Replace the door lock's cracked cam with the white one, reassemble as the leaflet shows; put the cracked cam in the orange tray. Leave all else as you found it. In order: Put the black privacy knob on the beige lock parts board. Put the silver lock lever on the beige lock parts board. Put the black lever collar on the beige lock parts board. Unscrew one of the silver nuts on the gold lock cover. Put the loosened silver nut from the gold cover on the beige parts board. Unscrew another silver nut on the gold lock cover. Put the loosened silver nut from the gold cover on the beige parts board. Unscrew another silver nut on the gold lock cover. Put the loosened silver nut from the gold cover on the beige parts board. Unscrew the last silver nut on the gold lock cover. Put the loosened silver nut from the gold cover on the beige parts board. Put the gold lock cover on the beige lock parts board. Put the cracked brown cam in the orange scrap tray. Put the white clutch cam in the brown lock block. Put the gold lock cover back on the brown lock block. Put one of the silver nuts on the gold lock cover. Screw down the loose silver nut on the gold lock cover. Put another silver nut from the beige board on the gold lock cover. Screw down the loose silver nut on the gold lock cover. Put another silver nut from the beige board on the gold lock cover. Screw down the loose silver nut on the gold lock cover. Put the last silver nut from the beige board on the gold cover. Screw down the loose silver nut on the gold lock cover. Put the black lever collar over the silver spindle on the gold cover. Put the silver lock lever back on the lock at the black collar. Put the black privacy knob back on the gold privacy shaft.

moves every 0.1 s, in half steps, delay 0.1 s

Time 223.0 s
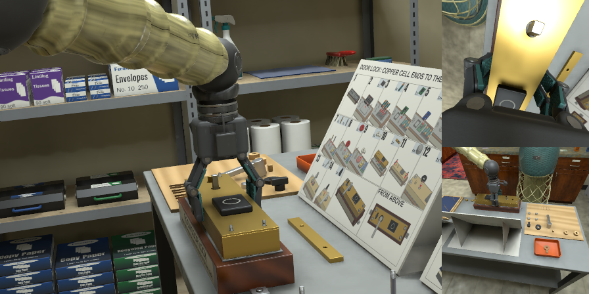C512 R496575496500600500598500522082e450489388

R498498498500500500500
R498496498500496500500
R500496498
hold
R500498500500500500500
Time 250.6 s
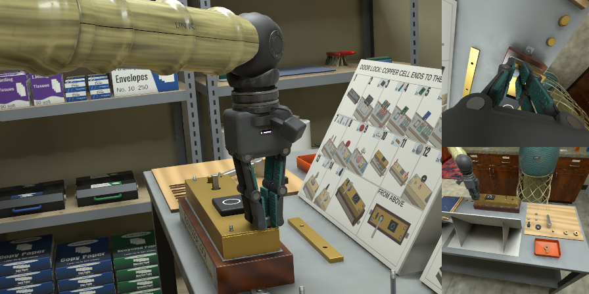C512 R510567461501600500402501483013e431492372

R500498500498568500500
R500498500500528500500
hold
hold
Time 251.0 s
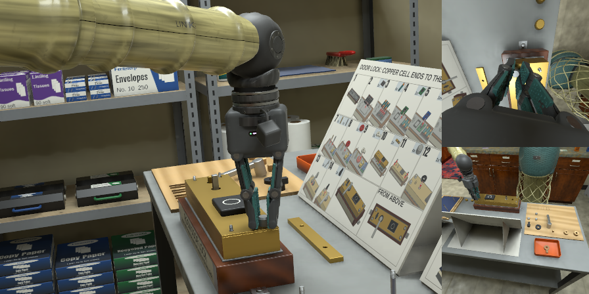C512 R510567461500600500401500514013e431492372

R500498500500496500514
R500498500500488500506
R500498500500454500500e497506496
R498498502500418500500
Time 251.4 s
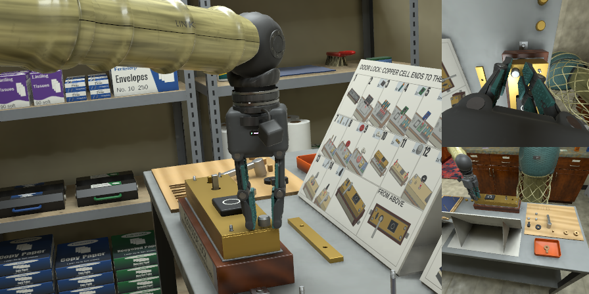C512 R510567461500600500400500499019e431492372

R498500502500400500500e502504502
R500500502500398498500
R500500500500398500500e500502500
R498498500500398500500
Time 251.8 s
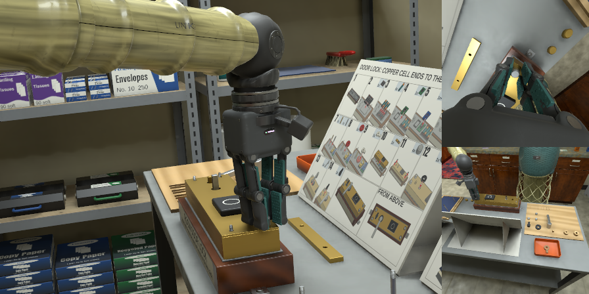C512 R510567461501600500428500431019e431492372

R498498502500398500500e502504502
R500498502500398500500
R500500502500400500500e502504502
R500500502500398500500
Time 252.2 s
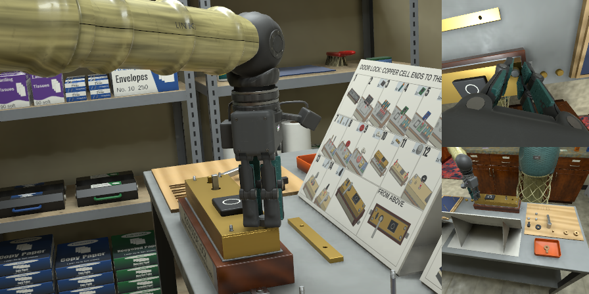C512 R510567461500600500505500400019e431493372

R498500500500398500500e500504500
R498498500500400500500
R498498500500398500500e500502500
R500498502500398500500
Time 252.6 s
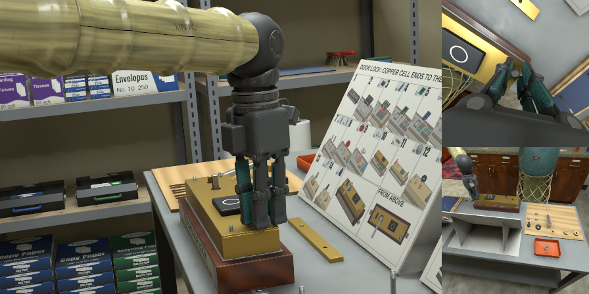C512 R510567461500600500566500425019e431493372

R500500502500398500500e500508498
R500500502500398500500
R498500500500398500500
R500498500500400498500
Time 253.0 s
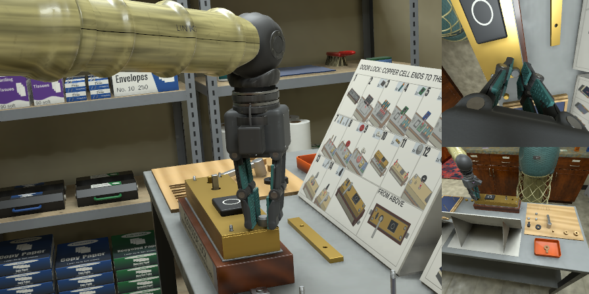C512 R510567461500600500600500501019e431494372

R498498502500398500500e497504496
R498498502500398500500
R500500500500398500500
R500500500500400500500e500504500
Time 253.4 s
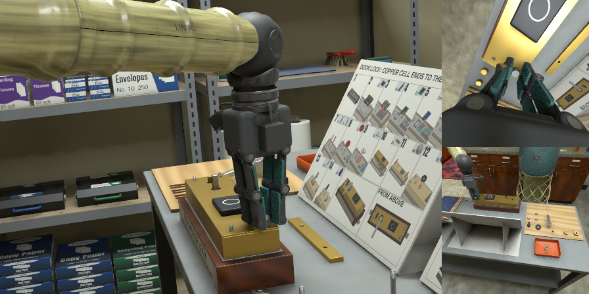C512 R510567461501600500572500570019e431494371

R498498502500400500500
R498498502500398500500
R500498502500398500500e502504502
R500500500500400500500
